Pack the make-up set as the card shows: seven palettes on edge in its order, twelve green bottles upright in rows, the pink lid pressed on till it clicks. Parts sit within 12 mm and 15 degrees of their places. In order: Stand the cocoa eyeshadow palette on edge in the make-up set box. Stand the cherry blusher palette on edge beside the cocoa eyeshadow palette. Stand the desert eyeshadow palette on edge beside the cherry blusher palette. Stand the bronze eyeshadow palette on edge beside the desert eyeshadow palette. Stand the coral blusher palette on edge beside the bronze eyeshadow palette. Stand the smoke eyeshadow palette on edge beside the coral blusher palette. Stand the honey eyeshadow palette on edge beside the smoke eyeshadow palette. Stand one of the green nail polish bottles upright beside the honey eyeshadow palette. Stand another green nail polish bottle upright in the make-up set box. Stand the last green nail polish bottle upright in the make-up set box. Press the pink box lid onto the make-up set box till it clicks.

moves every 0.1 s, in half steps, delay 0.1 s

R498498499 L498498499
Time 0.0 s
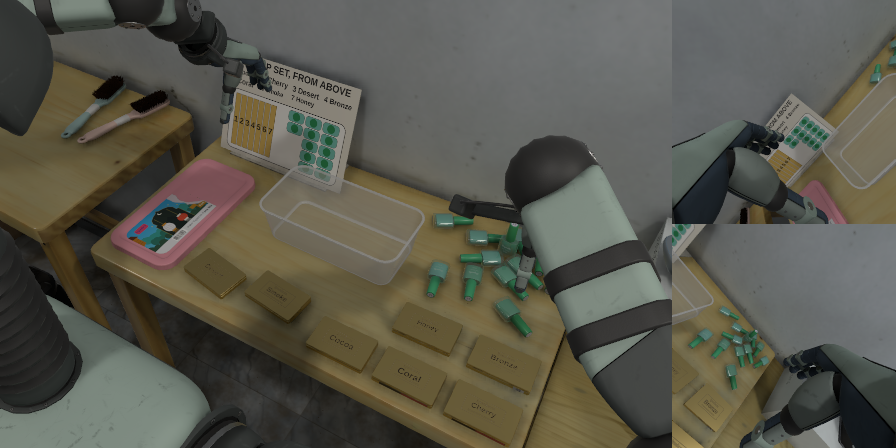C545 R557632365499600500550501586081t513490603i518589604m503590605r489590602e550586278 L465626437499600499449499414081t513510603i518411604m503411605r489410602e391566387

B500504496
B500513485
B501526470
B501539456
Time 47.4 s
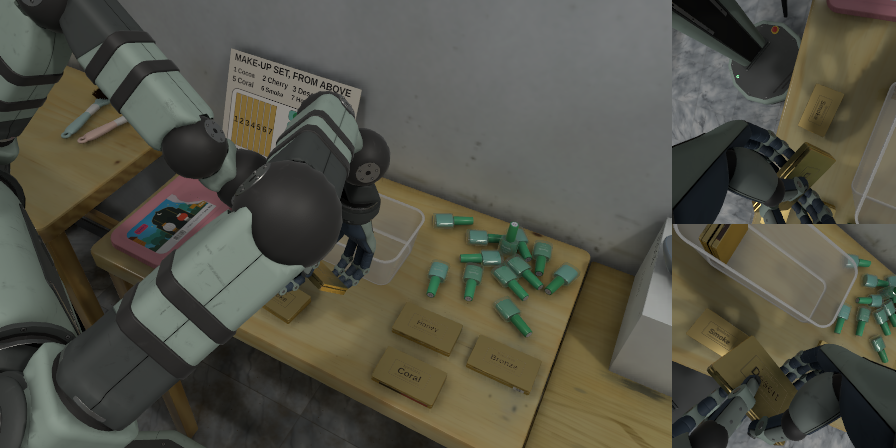C545 R494665387445571457556570544055t512502605i517569605m504569605r490569602e488587337 L485661390560567543553426542022t512478605i518443605m503443605r490443602e424569406

Lt500497500i500502500m500501501r500501500
Lt500494500i500505500m500504501r500505500
Li500505500m501505500
Lt500495500i500506500m500506500r500505500
Lt500495500i500506500m500506500r500505500
Lt500495500m500505500r500505500
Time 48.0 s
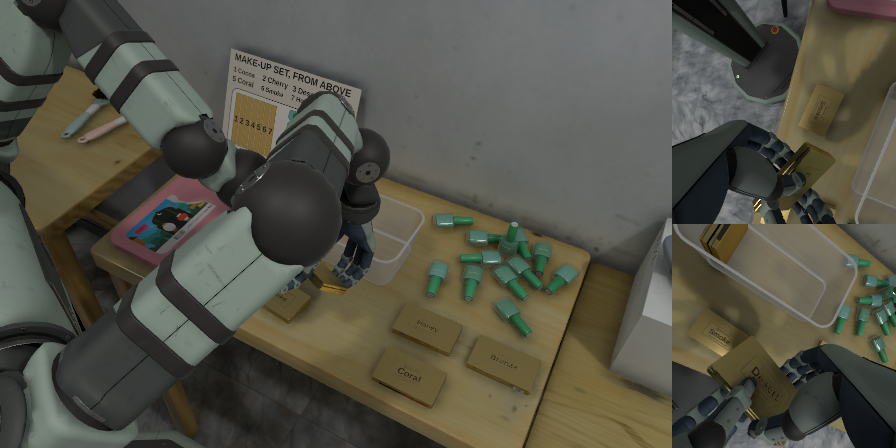C545 R494665387445571457556570544055t512502605i517569605m504569605r490569602e489587337 L485661390560567543553426542012t513473605i518449606m503448605r490448602e424569406

Lt501486495i499507497m500503498r500506500
Lt503473487i499514493m501506496r500504499
Lr500504498
Lt503475489i499515494m501508497r501505498
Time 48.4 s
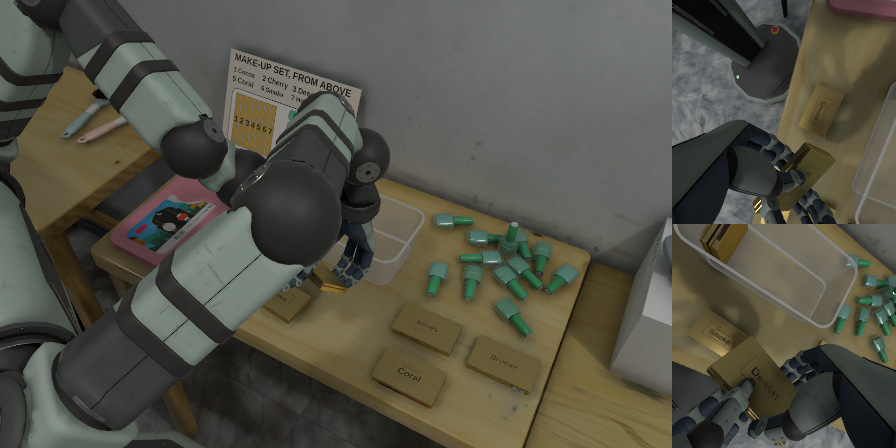C545 R494665387445571457556570544055t512502604i517569605m504569605r490569602e488587337 L484661390560567543553426542007t513470605i518451605m503450605r489451603e424569406

Lt503473487i499517493m500509496
Lt503472486i499518493
Li498516493
Rt500518499i500490499m500495499r500497500 Lt502474488i494513494m500507497
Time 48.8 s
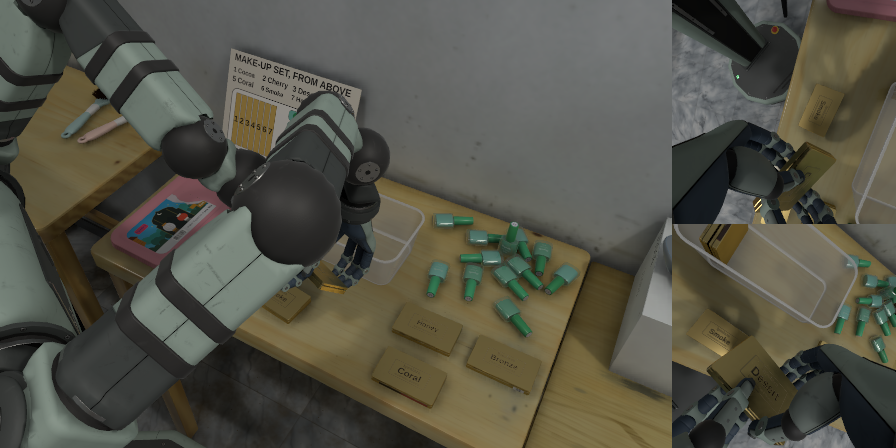C545 R494665387445571457556570544055t512502604i517569605m504569605r490569602e488587337 L485661390560567543553426542006t513470605i523452605m503451605r490451602e424569406

Rt500506500i500497500m500498500r500499500 Lt502476490i493511495m500505498r500504498
R498498499t500499500i500501500m500501500r500501500 Lt503478491
Li499512496
Ri500501500m500501500r500501500 Lt503479492m501505498r500503499
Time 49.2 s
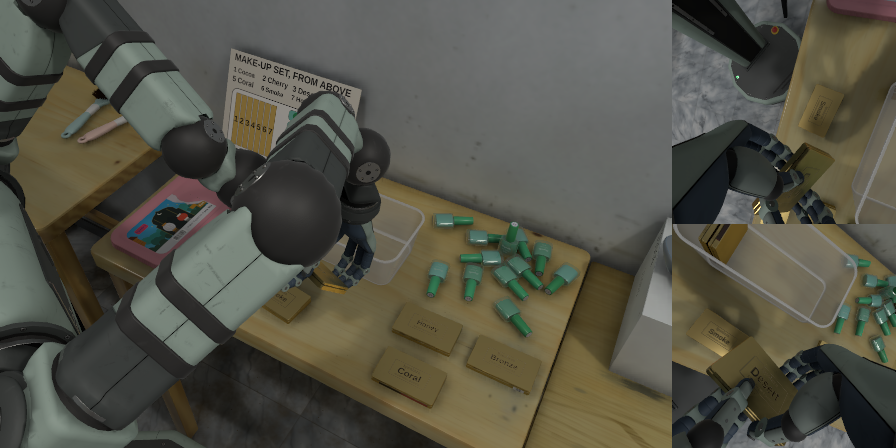C545 R494665387445571457556570544057t512501604i517570605m503570605r490570602e488587337 L484661390560567543553426542007t512471604i517451605m503451605r490452602e424569406

Rt500500501i500501500m500501500r500502500 Lr500502499
R498498499t500498500i500503500m500503500r500504500 Lt502481493
Rt500494500i500509500m500509500r500509500 Lt502482493i499512495
Rt500494500i500510500m500510500r500510500 Lt502483494m500504498
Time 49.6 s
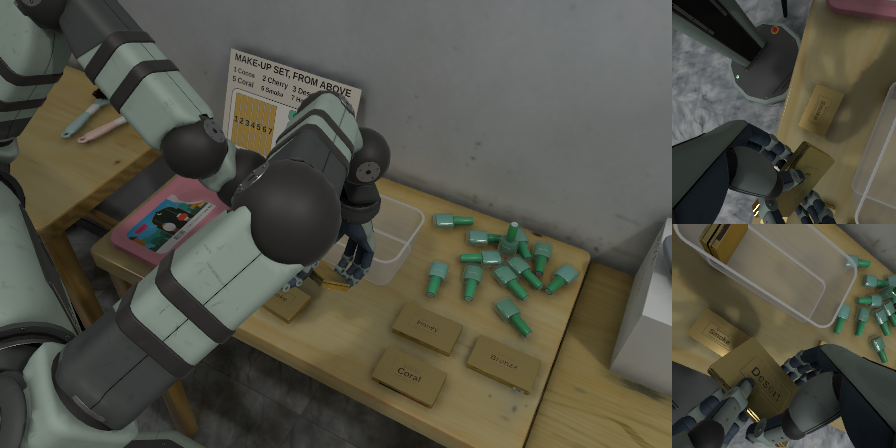C545 R494665387445571457556570544060t512499605i517572605m503571605r490572602e488587337 L485661390560567543553426542007t513470605i517450606m503451605r489452602e424569406

Rt500496500 Lt502484494i500511496
Rt500501500 Lr500501500
R499496502t500503500 Li500511496
R506492500t500503500 Lt502483493
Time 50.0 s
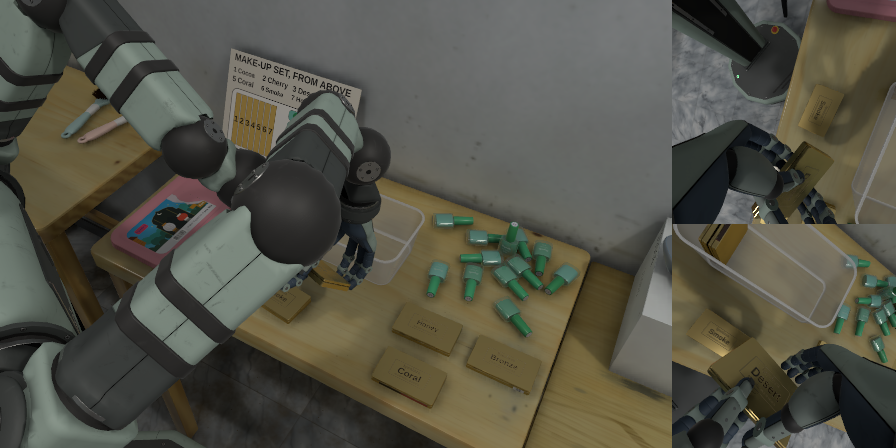C545 R494665387445571457556570544075t512494604i517582605m503581605r490581602e488587337 L485661390560567543553426542007t513470605i518450606m503451605r489452602e424569406

R529482486e490486499
R555472469 L498498501500498500500t502482493i499512495r501503499
R570476454503500497500 L499496516496486499500t502481493i499513495m501505498
R576488448506496493500 L503494532492472500500t502480492i499514495
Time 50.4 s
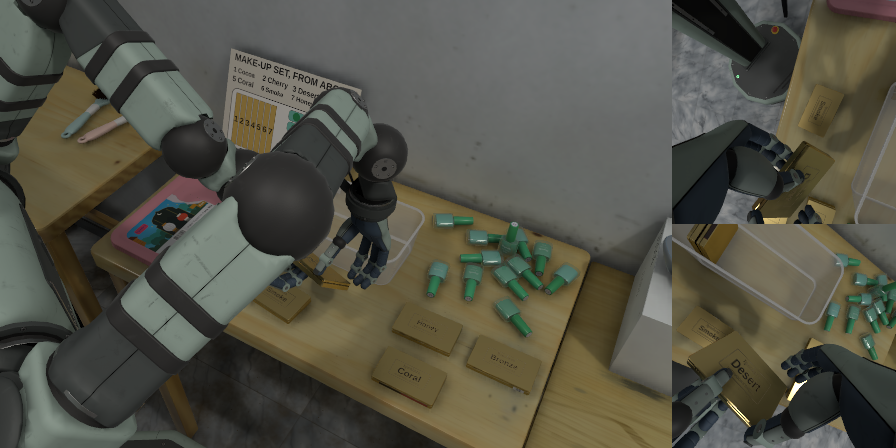C545 R501662384445571457556570544072t512497605i517582605m503581605r490582602e487584336 L484661390560567543552426542007t513470604i518450606m503451605r489452602e424569406

R580504457514492488500 L504494541491466502500t502479491i499514494m501506498
R580516472520488481500 L504494543491464502500
R575522479523486480500 L504492541491464502500
R570524483523486480500 L502492540491464502500e505514531
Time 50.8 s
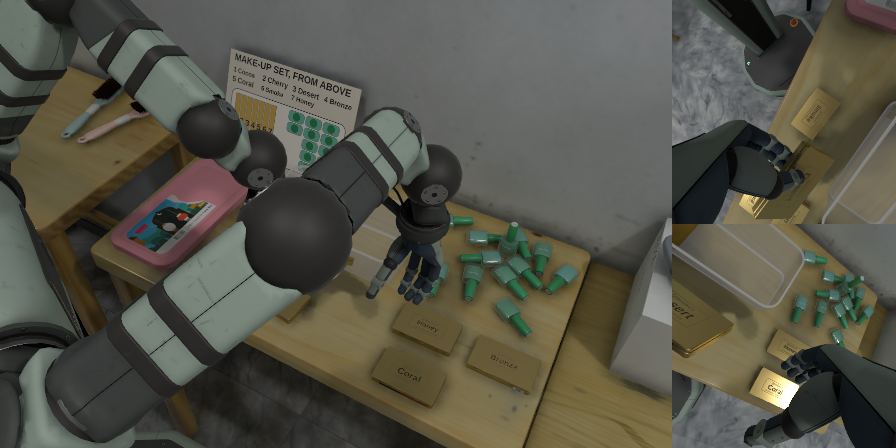C545 R519662375454580462559560554072t512497605i517582605m503581605r490582602e491584327 L485660398548571552541430558006t513470604i517450606m504451605r490452602e424570412

R563522486521486479500 L503494539492466500500e505516531
R556518488518488480500 L502496536494466500500
R552516488517490484500 L502498534493466502500
R550516488517490484500 L503498532491464502500
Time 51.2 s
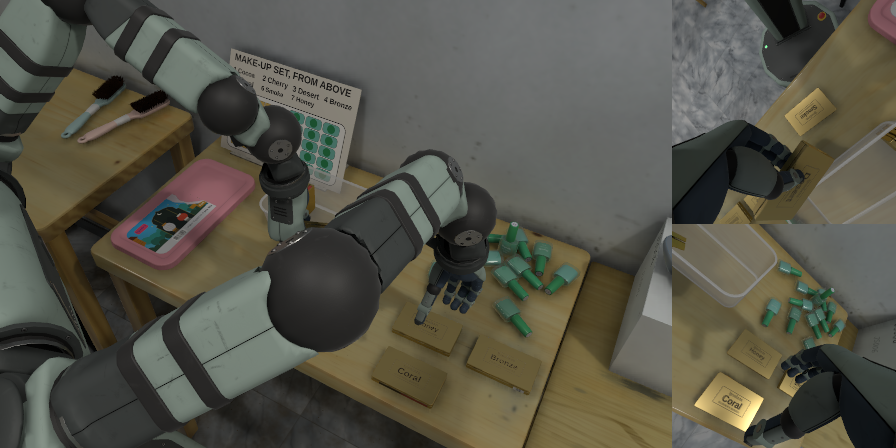C545 R534668373469591471560542568072t512497605i517582605m503581605r490582602e496588317 L486660407533574558524434571006t513470604i516450606m504451606r490453602e424573418

R550518488517490484500 L503498532491464502500
R551518490519490485500 L502500530492466500500
R552518488519490485500 L502500530492466500500
R550518488517490484500 L502500530491466502500
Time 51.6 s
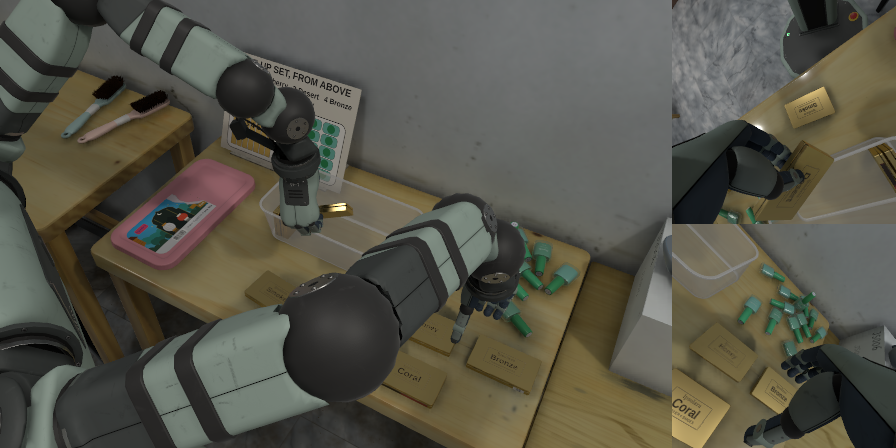C545 R546672371482597482558525577072t512497605i517582605m503581605r490582602e499592309 L487660414516578560505439579006t513470604i516450606m504451606r490453602e425575423

R550518488517490484500 L502500528491466502500
R549520490517490484500 L502502528492464500500
R543524490515492486500 L502502528492464500500
R536528492512492487500 L502500528491466502500
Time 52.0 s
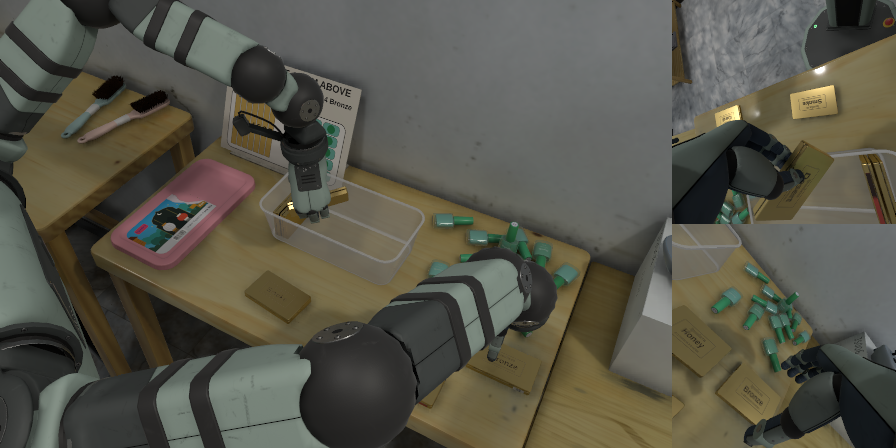C545 R558677368494600494554508584072t512497605i517582605m503581605r490582602e502599304 L487661420499582557484444581006t513470604i516450606m504451606r490453602e425578427

R526534495509494490500 L502502528491466502500t501480492
R516536496506496493500 L500502527492466500500
R505522497 L500502527491466502500
L500500529491466502500e506524521
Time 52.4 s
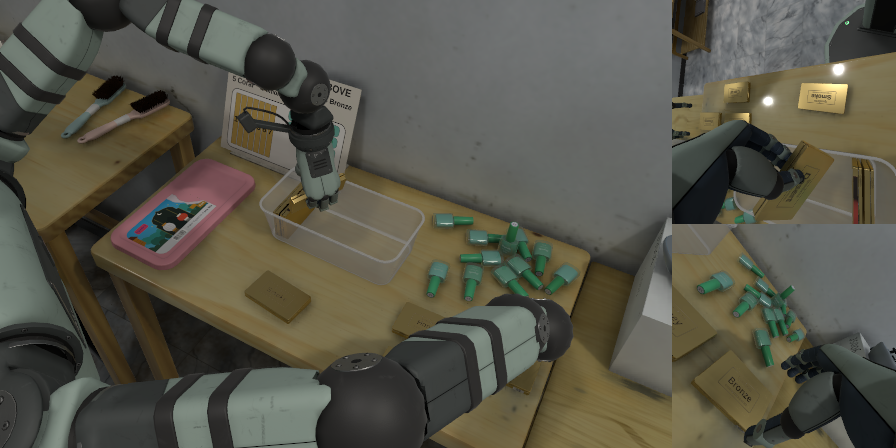C545 R565684367501600501550499587072t512497605i517582605m503581605r490582602e504606302 L488661425484586549463449578006t513470604i516450605m504451605r490453602e425581431

L500502527492464500500
L500502527492464500500
L502502530491466502500
L502502530491466502500
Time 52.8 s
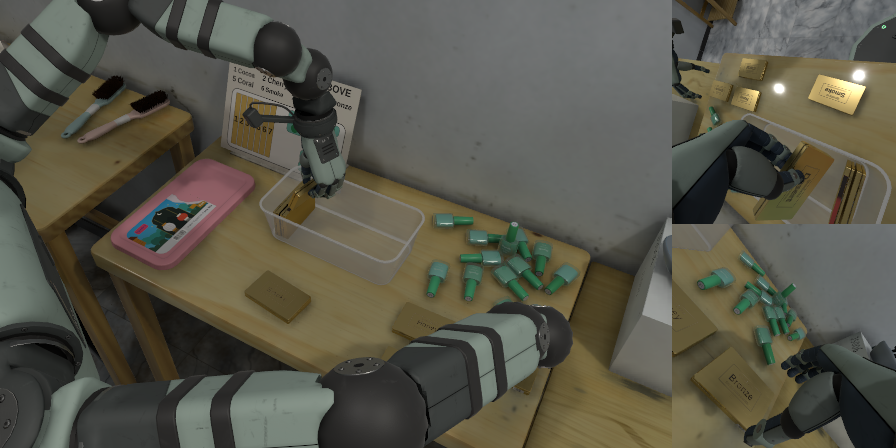C545 R565685367501600502550498587072t512497605i517582605m503581605r490582602e504607302 L488662431472588538444453568006t513470604i516450605m504451605r490453602e425585436

L500502527491466502500
L499502525494468500500t501481493i501514495m500505498
L499500516496480501500
hold
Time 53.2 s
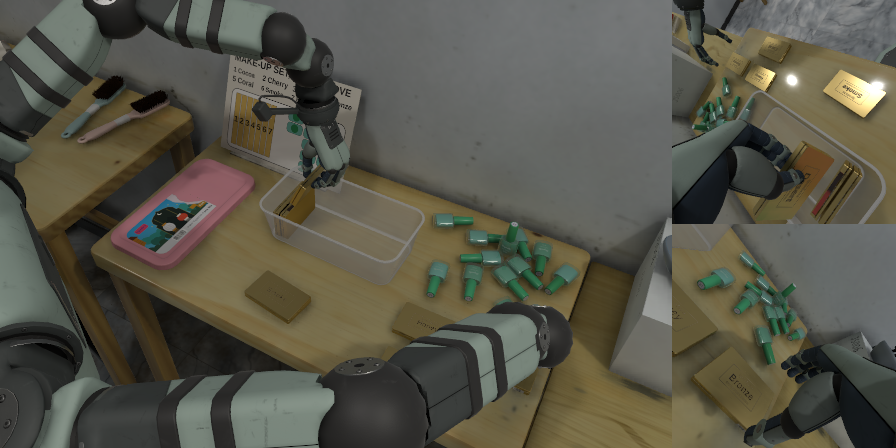C545 R565685367501600502550498587072t512497605i517582605m503581605r490582602e504607302 L488663437463590524429456555007t513470604i517450605m504451605r490453602e425588439

Li499512496m500504498r500502499
L496498499t501482493i498510496
Lt501483493m500503498r500502499
Lt501484494i498509496r500501499
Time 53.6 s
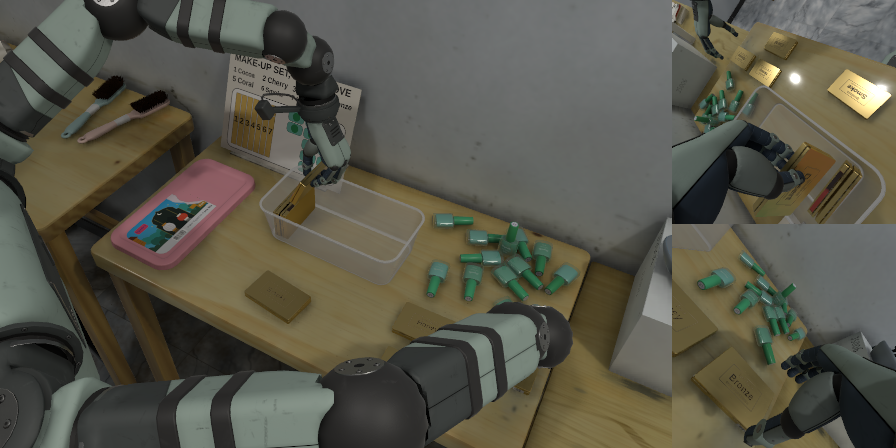C545 R565685367501600502550498587072t512497605i517582605m503581605r490582602e504607302 L488663437462590522427456553007t512471605i519451606m503451605r490452602e425589439

R497498503 Li499510496
R497496503 Lt501481493i499512495m500505498
Lt502478491i499514494
L496498501t502477490i499515494
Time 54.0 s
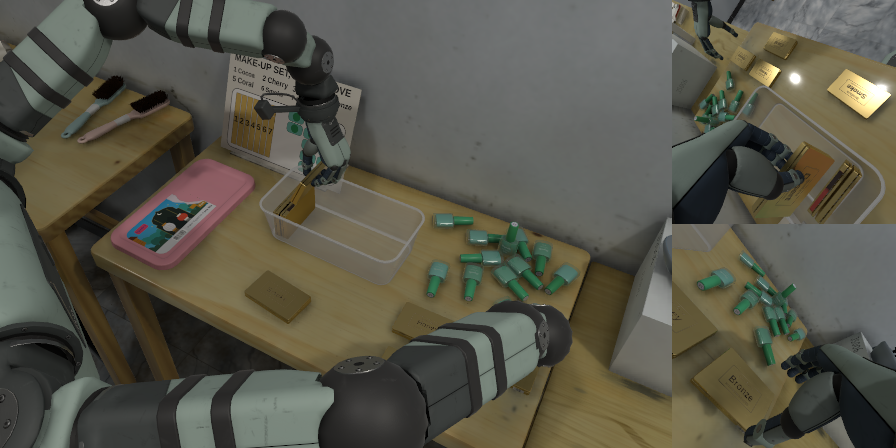C545 R565685367501600502550498587072t512497605i517582605m503581605r490582602e504607302 L488663437462590522427456553007t512470604i517450605m503451605r490452602e425589439

Li500515494m501506497
hold
R498506501 L496514499499500498500t503478491
R497522503 L492542498495500494500
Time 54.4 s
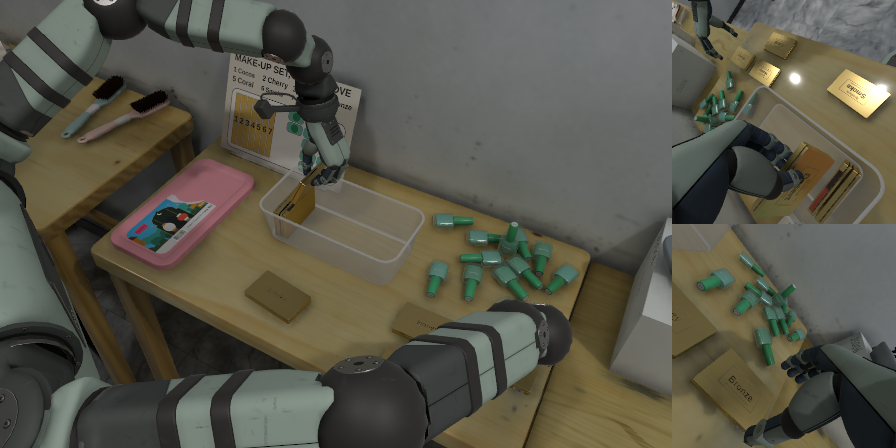C545 R565685367501600502550498587072t512497605i517582605m503581605r490582602e504607302 L488663437462590522427456553006t512470604i518451605m503451605r490451602e425589439

R494534505e508532509 L489564501493500494500
R494534507502500501500 L493570504
R497530503 L493564504
R498524499 L491556503501500498500t503479491i499514495m500506498
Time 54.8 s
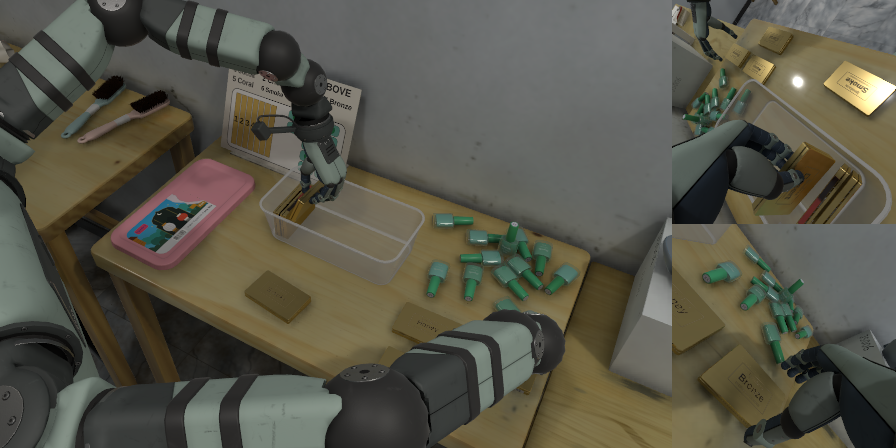C545 R565691368501600502550498587072t512497605i517582605m503581605r490582602e505612303 L487675437465592519426460554007t512470604i518451605m504451605r490451602e423595445

R496522499 L489546503
R496520501 L488532505
R496516501 L493516504
R498506499 L496506501t502481492i497512495m500505498
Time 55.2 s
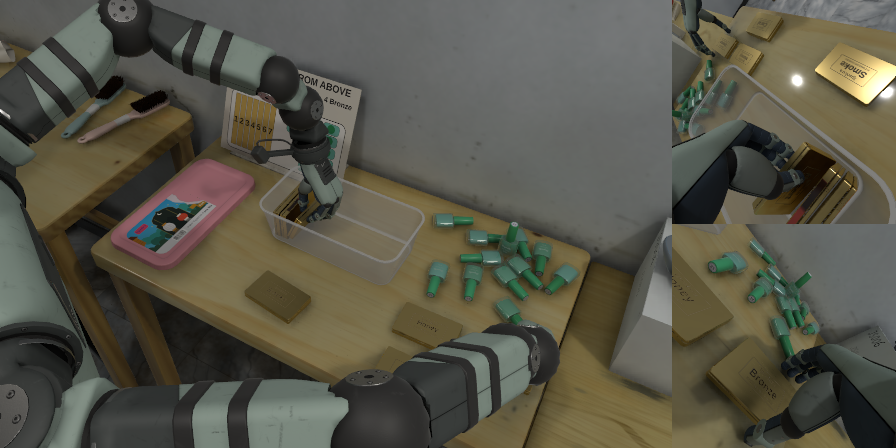C545 R565697369501600502550498587072t512497605i517582605m503581605r490582602e506615304 L486685438465592519426460554007t513470604i520451606m503451605r490451602e424600448

Lt502482493i497511495
Rt500501500 Lm500504498
Lt502483493r500501500
Rt500501500 Lt502482493i500513495
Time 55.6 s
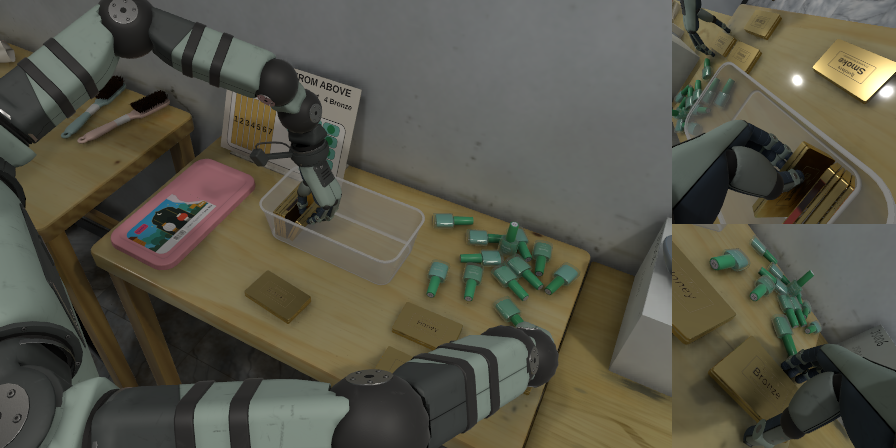C545 R565698369501600502550498587073t513496604i517582605m503581605r490582602e506615304 L485686438465592519426461554007t512470604i517450606m503451605r490451602e424601448

Lt502480492i500514495m501505498r500502500
Lt503478491i499515494m501506498r500503499
Rt500502500 L500498500m500506497
Lm500506497
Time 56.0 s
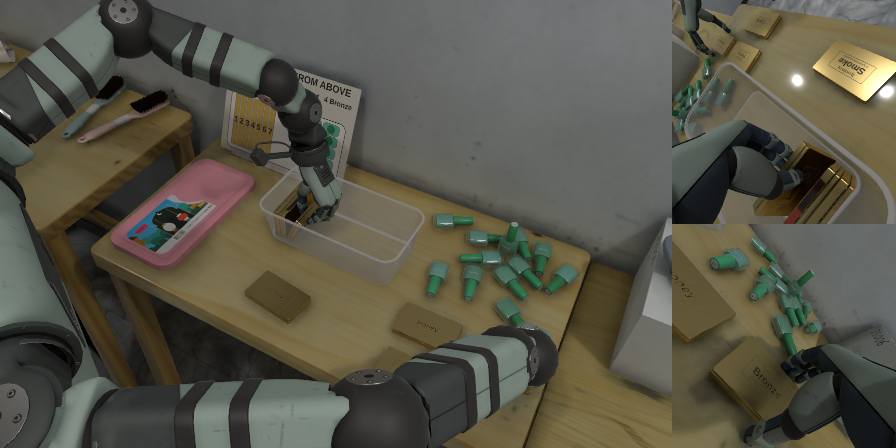C545 R565698369501600502550498586073t513496604i517582605m503581605r490582602e506615304 L485686438465592519426461554007t513470604i518450606m504451606r489451602e424601448

hold
hold
hold
Rt500506501i500497500m500497500r500496500 Lt501489496i500508497m500503499r500501500
Rt500507501i500493500m500493500r500493500 Lt500500499i500501500m499500500r500500501
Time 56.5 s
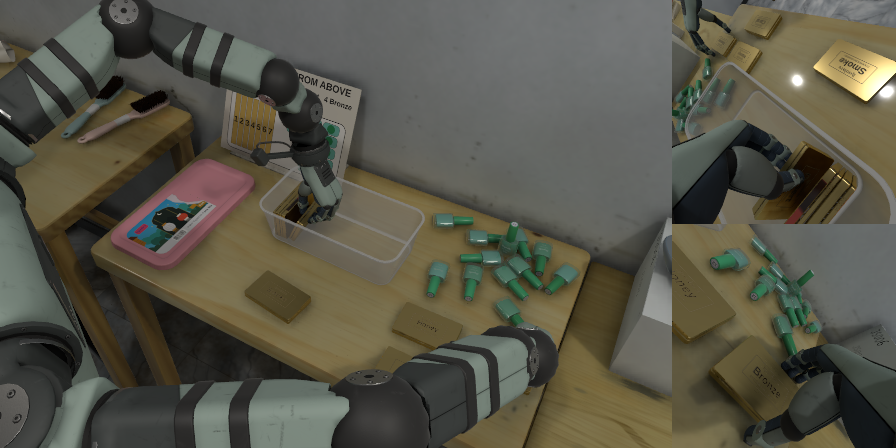C545 R565698368501600502550498587072t513497604i517582605m503581605r490582602e506615304 L486686438465592519426461554006t513470604i517450606m503451605r489452602e424601448

Ri500491500m500490500r500495500 Lt500501500i500499500m500499500r500499500
Rt500506500i500496500m500495500r500495500
Ri500496500m500496500r500495500 Lt501500500i500499500m501499500r500498499
Rt500505500i500497500 Li500499500m500498500
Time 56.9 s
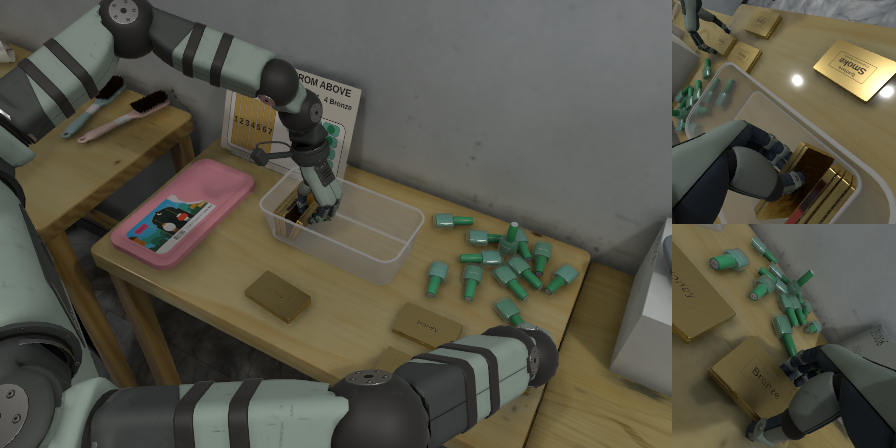C545 R565698368501600502550498586060t513500604i517574605m503573605r490575602e506615304 L485686438465592519426461554010t512472605i517449606m503450605r489451602e424601448

Rt500506500 Lt500504500i500495500m500495500r500494500
Rt500503501i501500500r500498500 Lt500506500i500493499m500494500r500493501
Rt500512501i500496500m500497500r500495500 Li501496500
Rt501521499i500491499m500495499 Lt500503500i501499500
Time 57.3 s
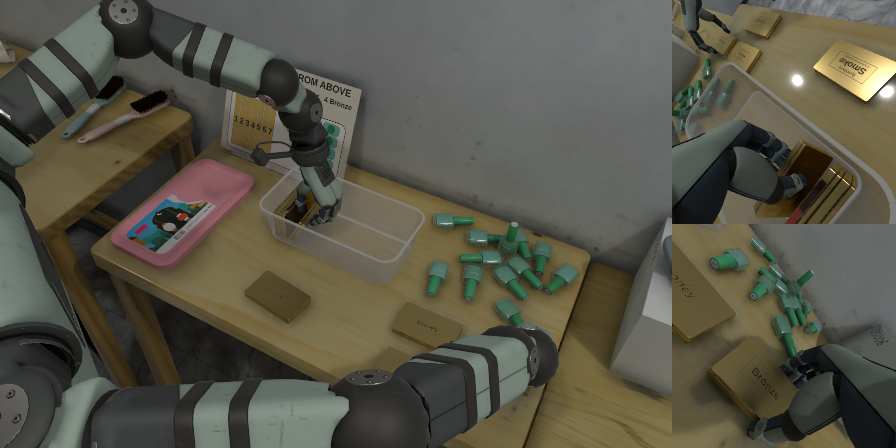C545 R565698368501600502550498587058t513501604i518572605m503572605r490571602e506615304 L485686438465592519426461554020t513476605i517443605m503445605r489445602e424601448

Rt501527498i500487499m500493499r500497500
Ri500489499r500497500 Lr500499500
Rt501526497i500488499m500493499
hold
Rt500526497
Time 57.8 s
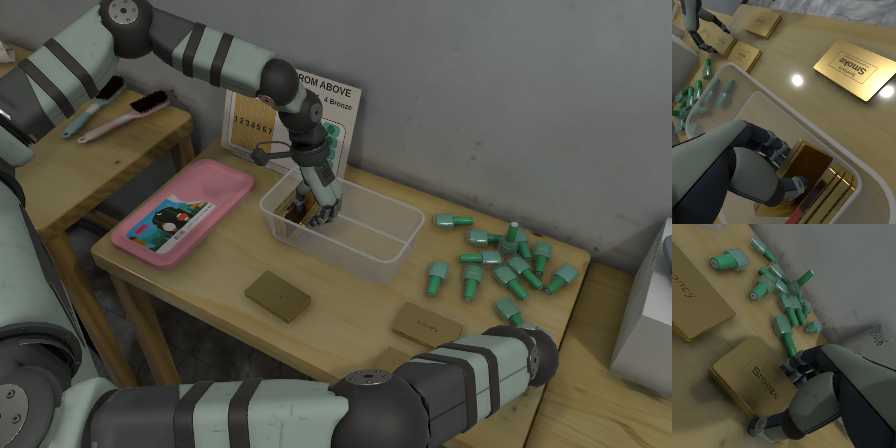C545 R565698368501600502550498587055t513503605i518570605m503570605r490570602e506615304 L485686438465592519426461554022t513478605i518443606m503443605r489443602e424601448

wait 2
R498494501t500524498m500494499 L499492498509490505500
R498486501 L499484496519482512500e526492468
R498480499 L500484494521488521500
R497478497 L502490494519496527500
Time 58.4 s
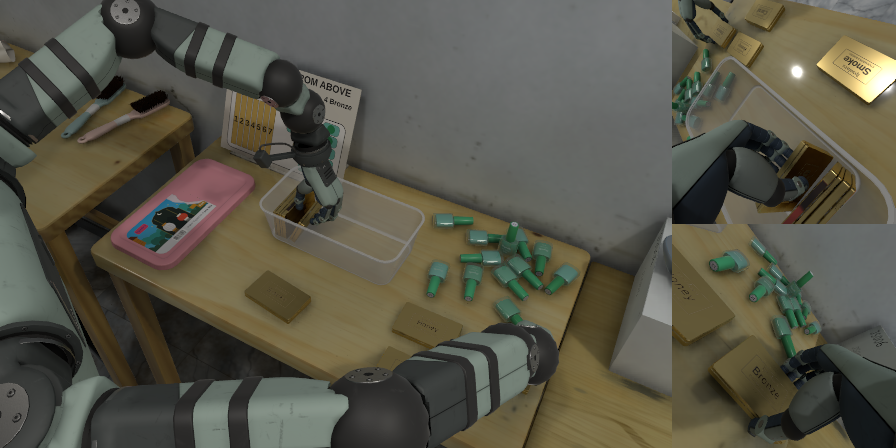C545 R565697369501600502550498587055t513503605i518570605m503571605r490570602e506615304 L486684438460589523424454546022t513478605i518443606m503443605r489443602e426599445

R496476499 L499492496517500526500
R498474501 L494494500514500523500
R498468501 L488496507509500513500
R496460501 L483496509
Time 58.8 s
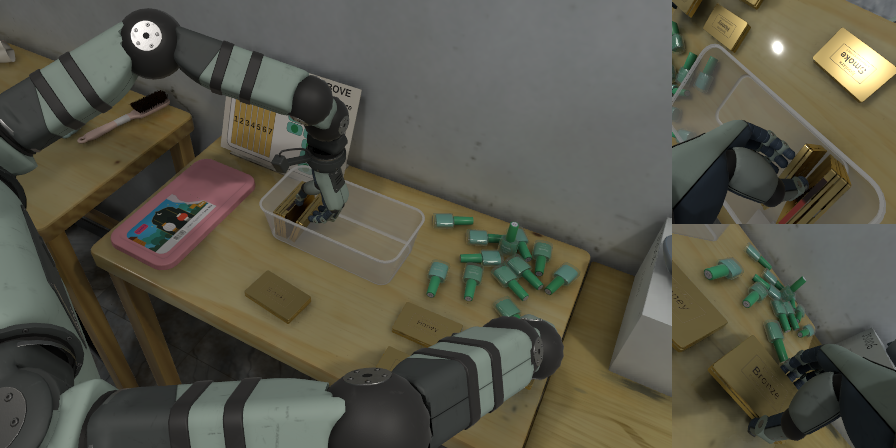C545 R565692368501600503550497586055t513503605i518570605m503571605r490570602e505612303 L485682438444576533434435538022t513478605i518443606m503443605r489443602e437599431

R494458500 L481486509
R493458502 L486472506500500500500
R489460503498500501500 L496452499
R480462504494502505500t499523498i500489499 L502438492500502500500
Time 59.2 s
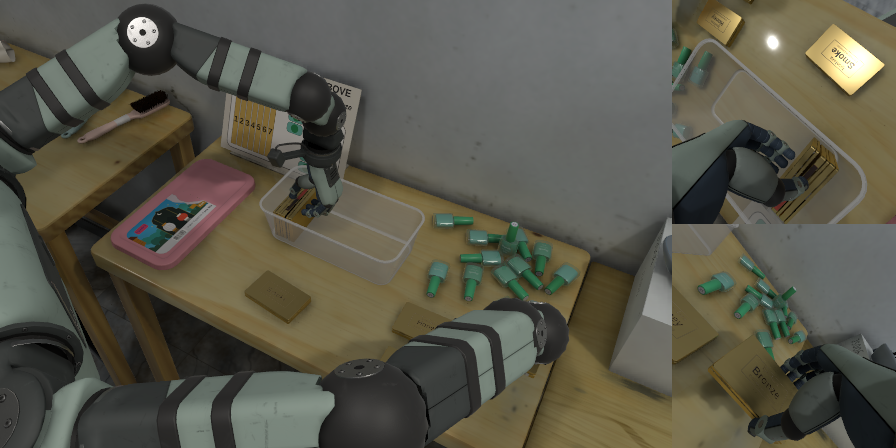C545 R565684369501600503550497587055t513503605i518570605m503571605r490570602e504607302 L482679440442575534435433537022t513478605i518443606m503443605r489443602e435597431

R470468508492504506500 L497438482500512500500
R462474509491506508500 L489448476502524501500
R457482512489506509500 L482464470502532501500
R454486513489506509500 L479478465502536501500
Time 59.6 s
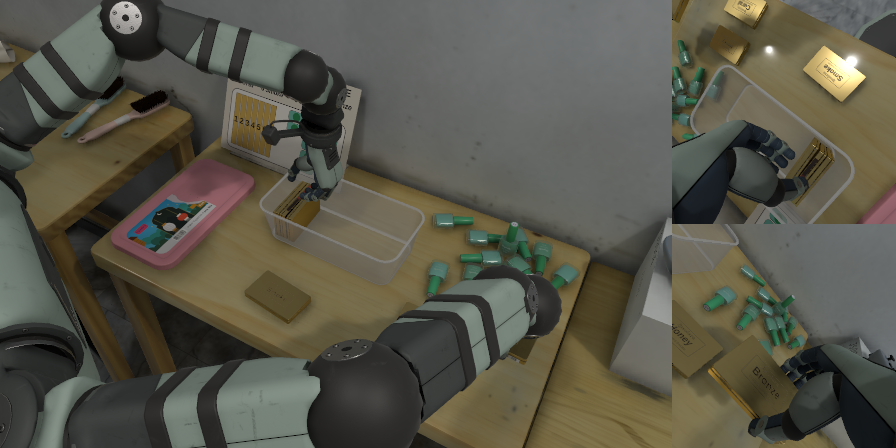C545 R559677370496600497552504585055t513503605i518570605m503571605r490571602e502600302 L483667436446574539439433543022t513478605i518443606m503443605r489443602e433589427

R454488515489506509500 L479484465504536501500e489480497
R454488513489508509500 L479484466504536499500e489480497
R454490513489508509500 L479486466502536501500
R454490513488506511500 L477486464502536501500
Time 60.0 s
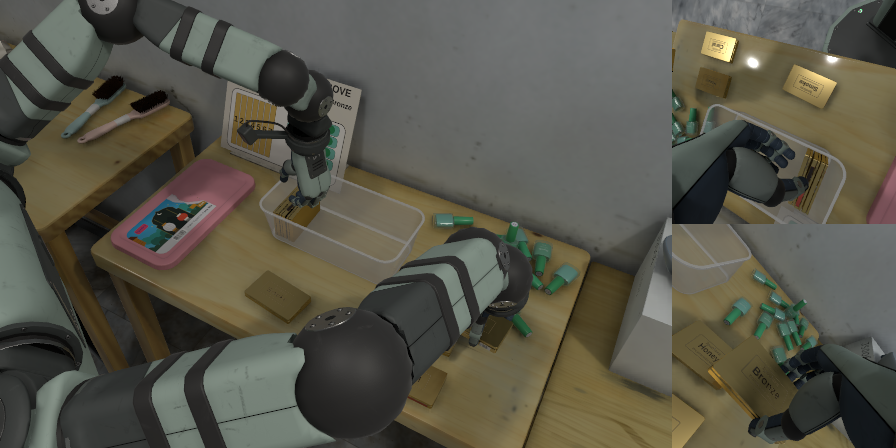C545 R549675372489599489556515582055t513503605i518570605m503571605r490571602e501595306 L479663429459573554453432556022t513478605i518443606m503443605r489443602e429582426

R452490515488506511500 L477484464502538499500
R452490513489506509500 L477484466502538501500
R454490513489506509500 L476484468504536501500
R454490513489506509500 L479484466504536501500
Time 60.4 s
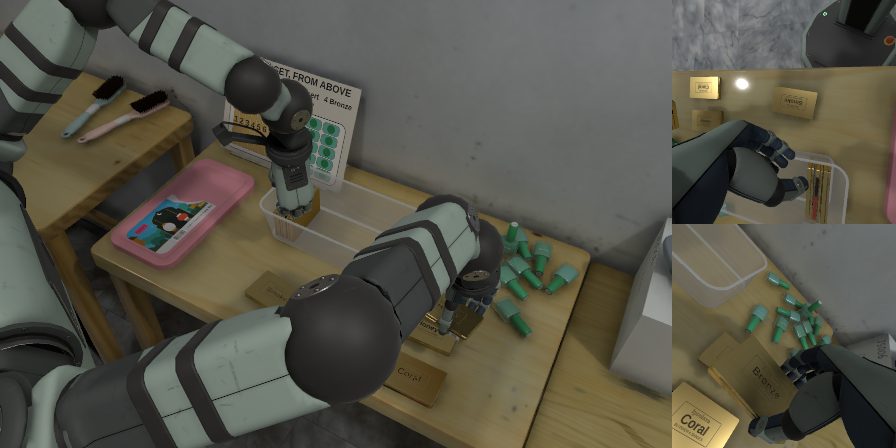C545 R539673375481596482558526577055t513503605i518570605m503571605r490571602e499591311 L475659422476572565471431566022t513478605i518443606m503443605r489443602e425577424

R454490513489508509500e494496527 L479486466502536501500
R454490513489508509500 L477486466502536501500
R454492513489506509500 L478484468502538499500
R454490513489506509500 L481484467502538499500
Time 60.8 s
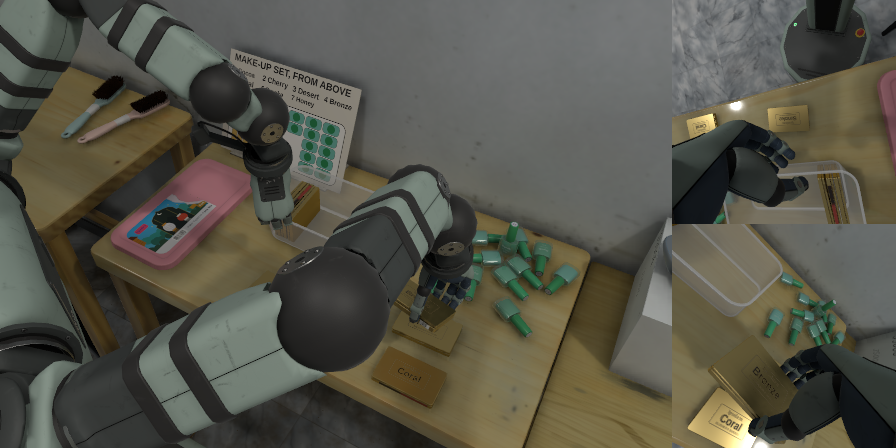C545 R530672377473593475560537571055t513503605i518570605m503571605r490571602e497589316 L472656415494570571490429569022t513478605i518443606m503443605r489443602e421572422

R454490513488506511500 L483486468504536501500e490488491
R454490513488506511500 L485490466504536501500
R454492513489508509500 L491492466502536501500
R454492513489508509500 L494494463502536501500
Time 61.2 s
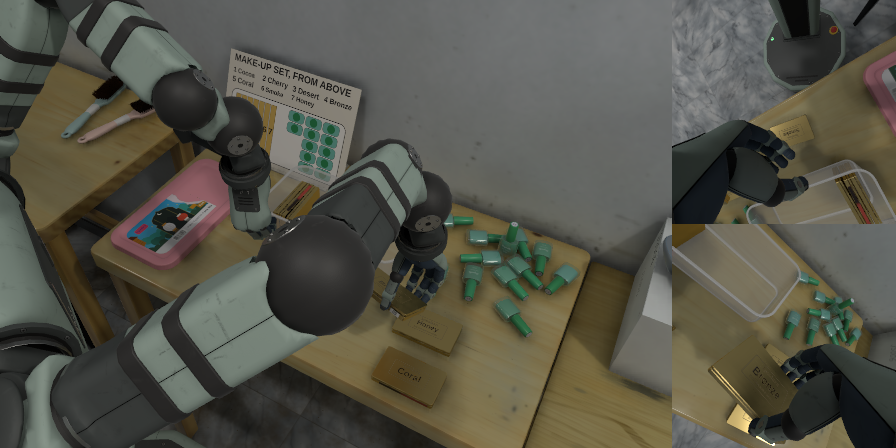C545 R520670380465588468560547565055t513503605i518570605m503571605r490571602e494587322 L469653408515568571509427568022t513478605i518443606m503443605r489443602e418568419

R455492511489506509500 L499494462502538501500
R455490511489506509500 L505498462504538501500
R452490513491506510500 L512502460504536499500
R454492513490506512500 L518502460502536499500
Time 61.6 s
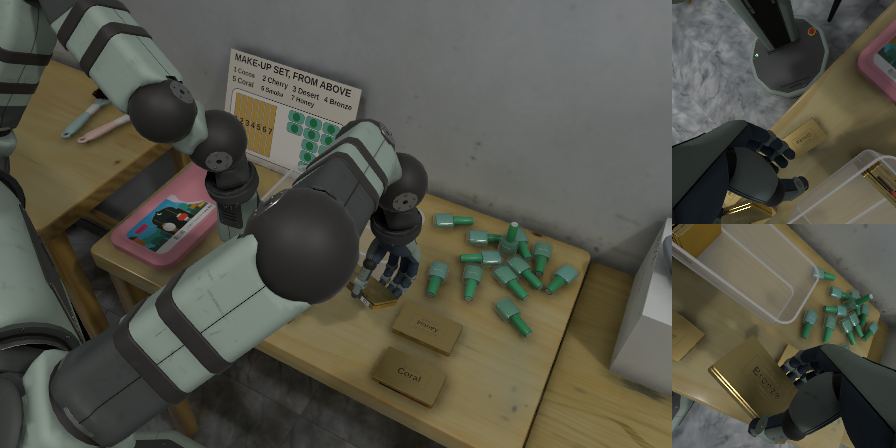C545 R510668383457582463559557557055t513503605i518570605m503571605r490571602e492586328 L470653399534567566528426561022t513478605i518443606m503443605r489443602e417566415

R455492511488508511500 L522504461502538501500
R454492513489508509500 L524506461502538501500
R455492511489506509500 L525508459502536499500
R457492510489506509500 L522506461502534499500e520510477
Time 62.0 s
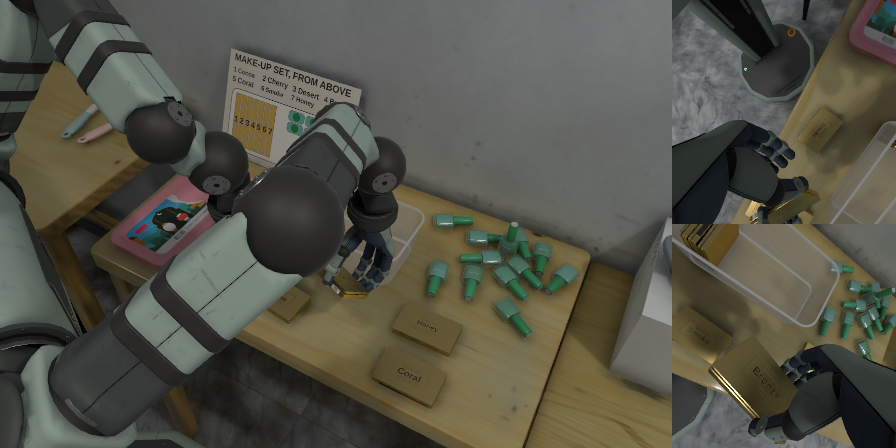C545 R500666385449575459557566549055t513503605i518570605m503571605r490571602e489585334 L476654390551566555544425549022t513478605i518443606m503443605r489443602e420566408

R471496506 L514502475502522501500
R489498503
hold
hold
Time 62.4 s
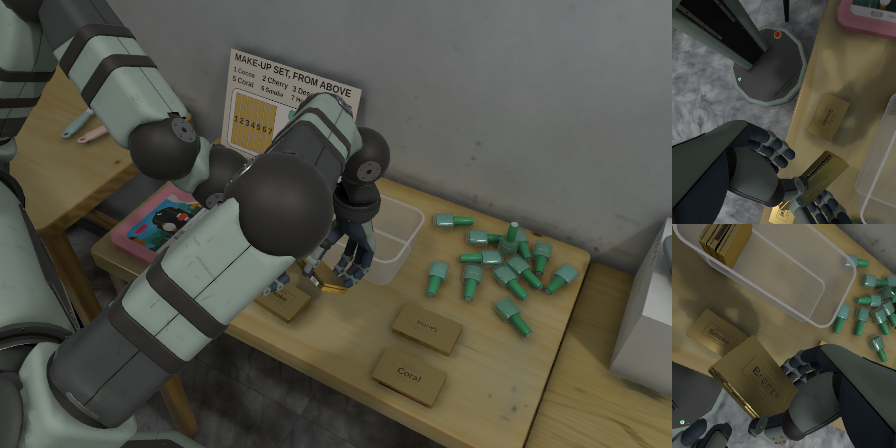C545 R494665387445571457556570544055t513503605i518570605m503571605r490571602e487585337 L480655385559566547552425540022t513478605i518443606m503443605r489443602e422567405

hold
hold
hold
R499500498 L498500499
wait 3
L507508511498502499500
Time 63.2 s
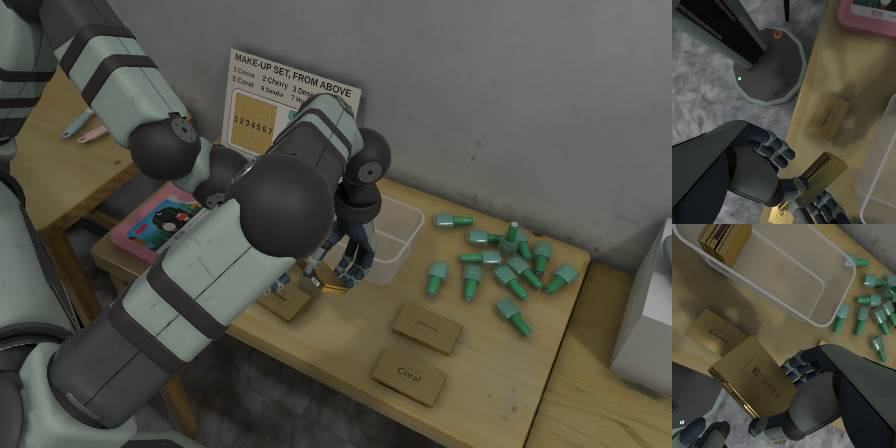C545 R495665387445571457556570544055t513503605i518570605m503571605r490571602e487585337 L480655385559566547552425541022t513478605i518443606m503443605r489443602e422567405

L517518520498504499500
L518522518498504499500
L513520512
L512516510
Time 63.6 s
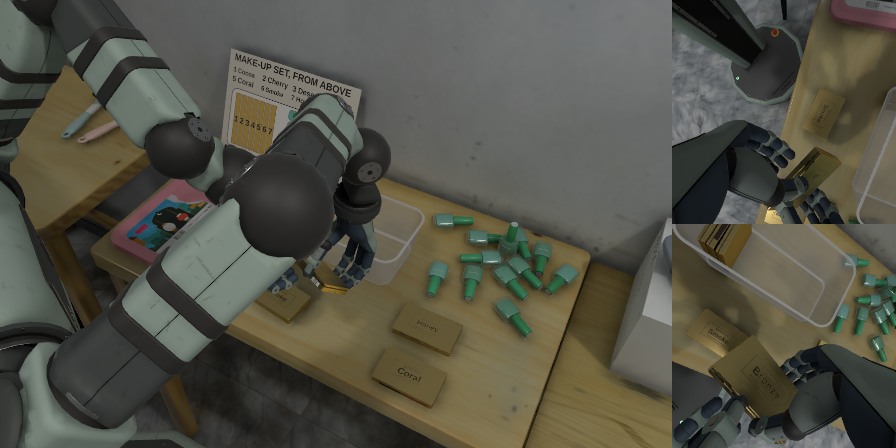C545 R495665387445571457556570544055t513503605i518570605m503571605r490571602e487585337 L483658388560566545552425540022t513478605i518443606m503443605r489443602e424569407

L510514509
R498498499 L505508506
hold
hold
